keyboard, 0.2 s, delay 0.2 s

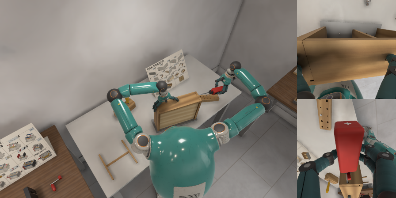R 513 1129 926, -25 97 -7, 32 2 -95, 35, tips 0 -24 143, 12 28 147, -12 28 147. L 111 1139 793, 18 98 6, 93 -19 31, 126, tips 0 92 134, 12 -93 134, -12 -93 134. Base. Camera 1403, -1 80 60, 100 2 0

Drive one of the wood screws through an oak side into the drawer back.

R> x15 L> index 0 1 1 middle 0 1 1
